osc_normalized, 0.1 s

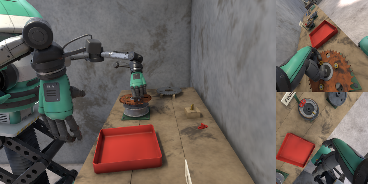R 451 -336 1045, 1 74 -67, -1 -67 -74, 96, tips 15 -12 123, 21 106 124, 4 106 125, -13 107 122, -28 104 102. L 550 102 907, 1 0 -100, -10 99 0, 10, tips 17 -29 106, 18 -65 108, 6 -43 75, -10 -41 66, -21 -39 60. Base. Camera 654 -775 1249, -10 94 -32, 99 8 -7

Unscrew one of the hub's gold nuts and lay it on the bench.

[0.000, 0.000, 0.000, 0.000, 0.000, 0.000, -1.00, 0.000, 0.000, 0.000, 0.000, 0.000, 0.000, 0.000, 0.000, 0.000, 0.000, 0.000, 0.000, 0.000, 0.000, 0.000, 0.007, -0.002, -0.002, 0.000, 0.000, 0.000, 0.89, 0.001, -0.037, 0.001, 0.002, 0.035, -0.003, 0.000, 0.000, 0.000, 0.000, 0.000, 0.000, 0.000, 0.000, 0.000, 0.000, 0.000, 0.000]
